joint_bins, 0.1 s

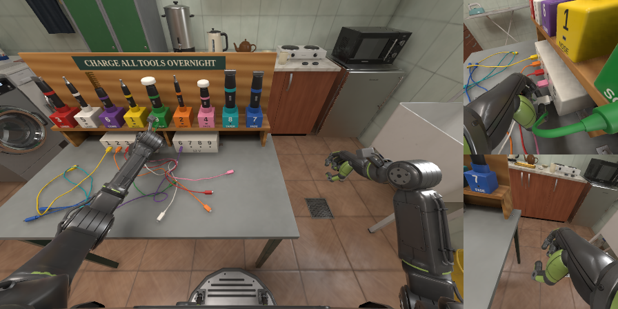R joints 5 36 20 121 50 -84 32, 448 -338 113, 17 43 -89, 96 -28 5, 17, tips 17 25 107, 17 69 107, 6 44 74, -10 40 66, -21 39 60. L joints 41 29 -30 76 -4 -92 115, 619 402 34, 48 6 -87, 6 -100 -3, 6, tips 17 -32 107, 18 -60 110, 6 -45 63, -10 -44 55, -22 -42 50. Torso joints 386. Base. Head 0 46. Camera 103 0 556, 69 0 -72, 0 -100 0

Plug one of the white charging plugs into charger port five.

128 128 128 128 128 128 128 46 128 128 128 128 128 128 128 128 128 128 128 128 128 128 128 126 129 128 132 129 126 129 0 127 131 130 127 126 131 128 128 127 128 128 128 128 128 128 128 128 128 128 128 128
